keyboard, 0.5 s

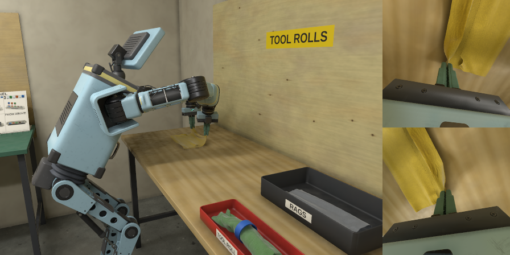R 72 433 1634, -8 98 19, 99 6 10, 2. L -5 448 1852, 3 100 -8, -93 0 -36, 2. Base. Camera 501, -1 24 97, 100 2 0

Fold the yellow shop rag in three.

R> a25 r5 s8 i3 q13 l2 x1 L> a20 r5 s5 k1 e1 l2 x2
